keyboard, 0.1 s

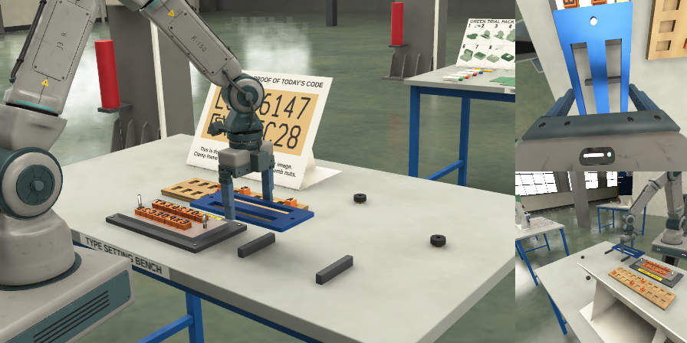R -36 440 1206, 1 100 -1, 67 0 74, 100. Base. Camera 535, -1 29 96, 100 5 0

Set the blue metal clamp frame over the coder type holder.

> a20 w15 x10
